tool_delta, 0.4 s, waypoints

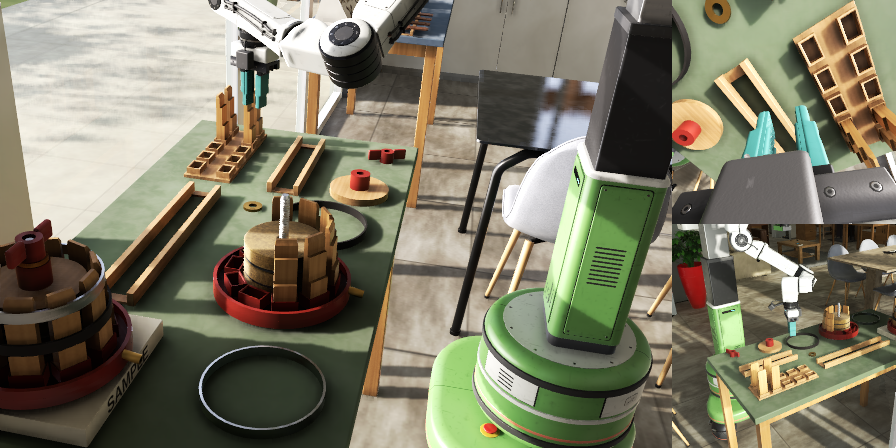R -144 503 1510, 1 100 0, -86 1 51, 24. Base. Camera 692, 3 47 88, 100 -7 0

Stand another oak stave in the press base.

R380607524499500465500 B500500500
